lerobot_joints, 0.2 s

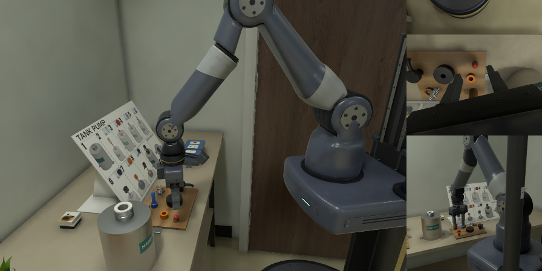R joints 4 50 91 0 39 -4, 508 -33 85, 0 0 -100, 0 100 0, 51. Torso joints 525. Base. Camera 507 616 532, -12 -92 -37, -99 14 -2
{"j1.pos": 4.2, "j2.pos": 49.9, "j3.pos": 90.8, "j4.pos": -0.3, "j5.pos": 39.5, "j6.pos": -3.9, "grip.pos": 47, "t1.pos": 524.7, "forward.pos": 0.0, "left.pos": 0.0, "turn_left.pos": 0.0}

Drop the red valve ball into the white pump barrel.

{"j1.pos": 4.1, "j2.pos": 51.5, "j3.pos": 90.4, "j4.pos": -0.3, "j5.pos": 38.3, "j6.pos": -3.8, "grip.pos": 31, "t1.pos": 524.7, "forward.pos": -0.2, "left.pos": -0.1, "turn_left.pos": 0.0}
